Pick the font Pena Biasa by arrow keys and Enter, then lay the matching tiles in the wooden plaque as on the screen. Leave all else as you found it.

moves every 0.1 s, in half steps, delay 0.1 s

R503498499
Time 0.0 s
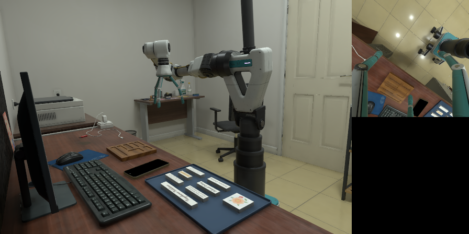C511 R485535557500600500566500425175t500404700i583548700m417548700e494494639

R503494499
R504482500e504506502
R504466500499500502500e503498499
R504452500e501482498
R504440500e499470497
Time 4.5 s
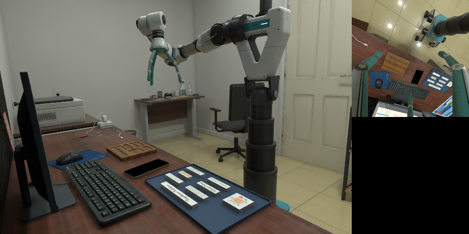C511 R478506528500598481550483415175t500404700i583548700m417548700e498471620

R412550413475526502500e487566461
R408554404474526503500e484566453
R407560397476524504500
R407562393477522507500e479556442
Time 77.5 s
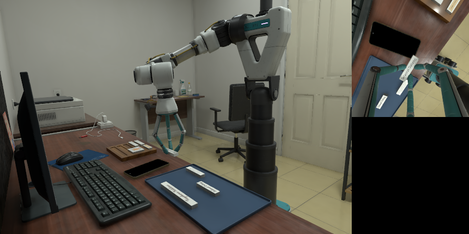C511 R488569464506600502582494557025t500480699i516510699m484509699e476488551

R410496599502500496500
R410496599502500496500
R409498601
R410498599502500496500
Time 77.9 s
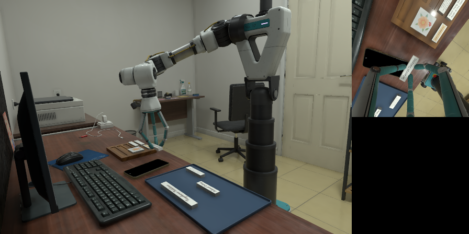C511 R472569481508600502582492557025t500480699i516510699m484509699e475483567

R410498599
R410496599502498496500
R410496599
R410498599501498498500
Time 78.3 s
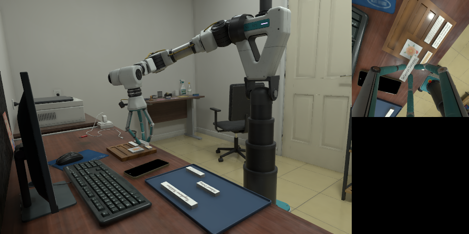C511 R457569499510599503581490558025t500480699i516510699m484509699e476478580

R413502596503500499500
R421508589503500499500
R432512576501500498500
R449520558
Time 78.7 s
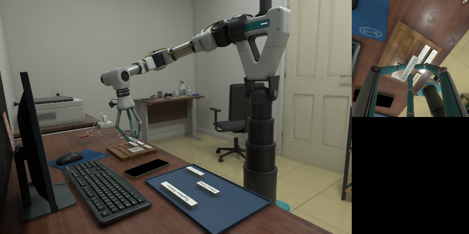C511 R442570514512599504581488558025t500480699i516510699m484509699e478476586

R467526538
R484528519502500501500
R496522509
R501512503
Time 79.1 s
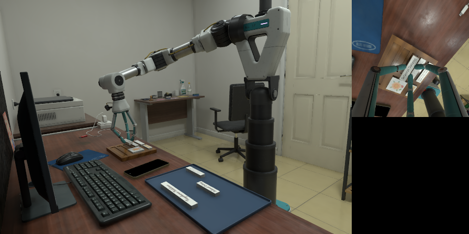C511 R438575520512599504581487558025t500480699i516510699m484509699e478477587

R503506499
hold
hold
hold
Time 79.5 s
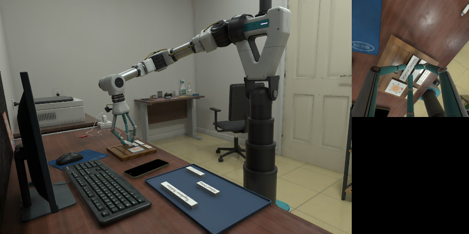C511 R438576520512599504581488558025t500480699i516510699m484509699e478477586

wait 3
R503496499
hold
hold
R504500500
R504504502
R504508502
R504508502
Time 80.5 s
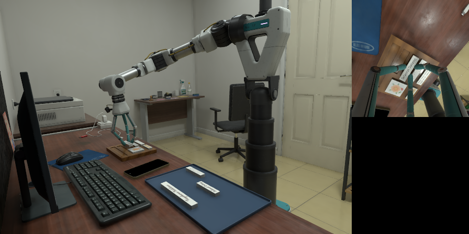C511 R438577520512599504581488558025t500480699i516510699m484509699e478478586

R502506501
hold
R502500501498500504500
R504502500497500505500
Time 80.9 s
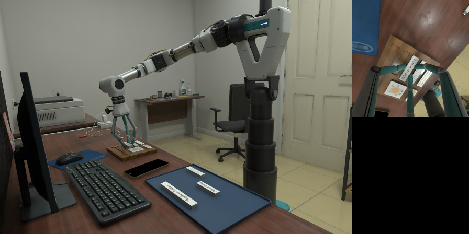C511 R438578520512599504581488558025t500480699i516510699m484509699e479478586

R504502500498500508500
R504502500500500509500
hold
hold
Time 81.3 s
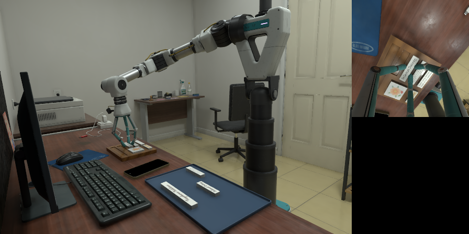C511 R438579520507600504581492558025t500480699i516510699m484509699e479478588

hold
Rt500504499i499497500m500497500
Rt500501500i500499500m500499500
Rt500499500i501500500m499500500
Rt500498500i501501500m499500500
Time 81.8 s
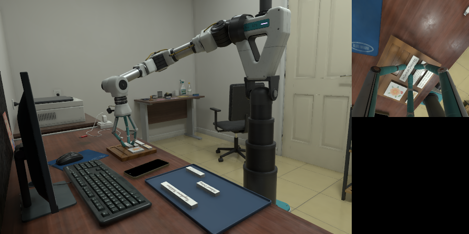C511 R438579520507600504581492558026t500480699i516510699m484510699e479478588

Rt500497500i502501500m498501500
hold
Ri503500500
R503496499m499500500
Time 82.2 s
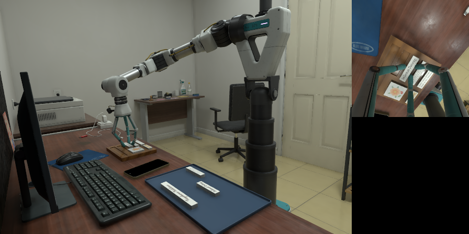C511 R438579520507600504581492558029t500479699i517511699m482511699e479478588

R503494499i502500500
R503488499t500498501
R503482499t500499500
R510468493i499500500
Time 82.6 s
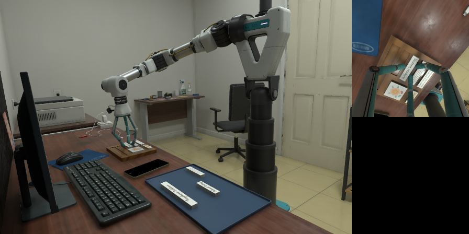C511 R438579520507600504581492558032t500477699i519511699m481511699e479477588

R521456483i500501500m499500500
R544450458499500502500
R568454435m499501500
R588466415499500502500i501500500
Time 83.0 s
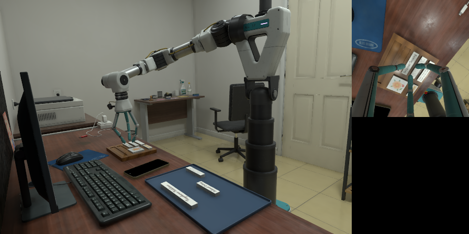C511 R442572516506600503581493558033t500477699i519512699m481511699e478475588

R597480404499500502500
R601490401499500502500e488518450
R602494400498502504500m499500500
R602496400
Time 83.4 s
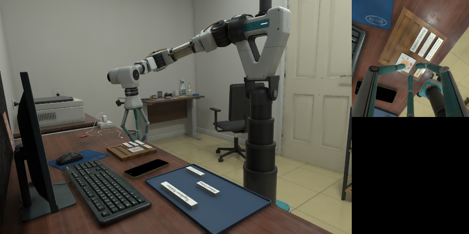C511 R457569499505600503582494558034t500477699i520512699m480512699e476478580

R604498400
R604498400499500502500
R604498400
R602498400497500503500
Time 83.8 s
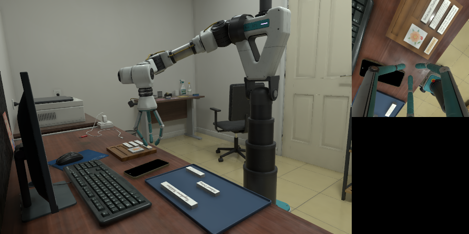C511 R474569482503600502582496557034t500477699i520512699m479512699e475484566

R604498400
R602498400497502503500
R604498400
R601500401498502504500
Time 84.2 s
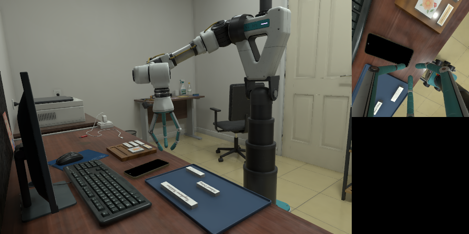C511 R491569464502600501582498557034t500477699i520512699m479512699e477490549

R600504403
R592508411
R580516423499500502500
R559526444
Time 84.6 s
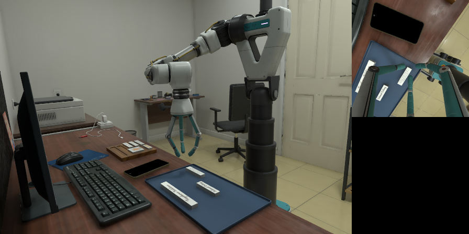C511 R508570448501600501583499556034t500477699i520512699m479512699e482494530

R541532464
R522530481
R510524492
R503516499
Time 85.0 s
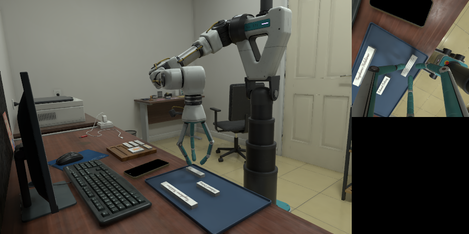C511 R514575441500600501583499556034t500477699i520512699m479512699e485497525

hold
hold
hold
hold
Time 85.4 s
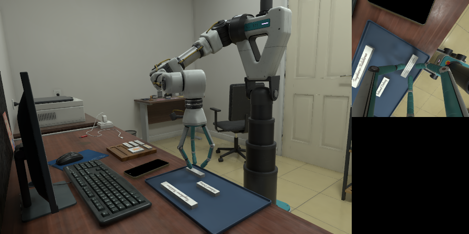C511 R514577441500600500583500556034t500477699i520512699m479512699e485498525

hold
R504508500499500502500t500498500i501501500m499501500
R504518502
R504524502
R502522501
R503516499
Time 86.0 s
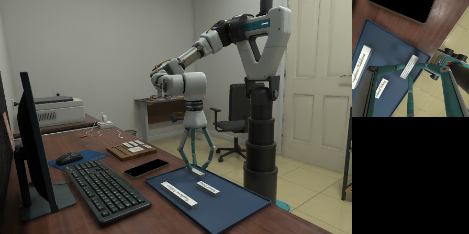C511 R514580441500600500583500556037t500475699i521513699m479513699e486499526

R503510499
hold
hold
hold
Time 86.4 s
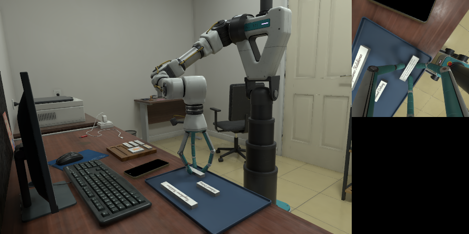C511 R514582441500600500583500556037t500475699i521513699m478513699e486500525

Rt500502500i499499500m501499500
Rt500504500i497498500m503498500
hold
Rt500504500i497498500m503498500
Rt500504500i497498500m503498500
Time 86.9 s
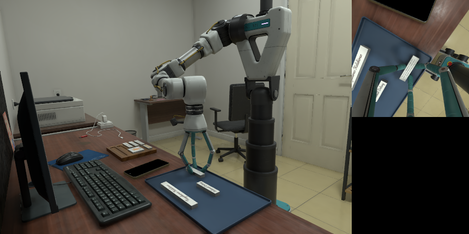C511 R514582441500600500583500556028t500480699i518511699m482511699e486500525

Rt500499500i501500500m499500500
Rt500503499i496497499m504497499
hold
Ri495497499
R502496501t500504499m503498499
R502490501t500505499
R499474502i499497499m503497499
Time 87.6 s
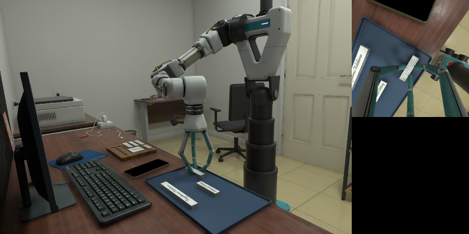C511 R514582441500600500583500556025t500480699i515510699m484510699e486500526

R492458507
R473442525501500498500
R450436545502500496500
R428444566
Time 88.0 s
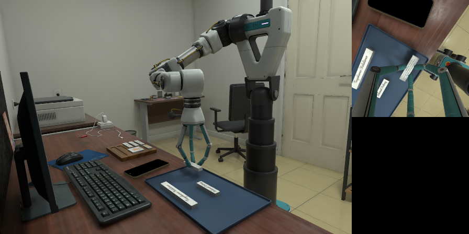C511 R510573445500600500583500556025t500480699i516510699m485510699e483496530

R414462577502500496500
R406480584502500496500t500504499m501496499
R403490585503498495500
R402496587503498495500
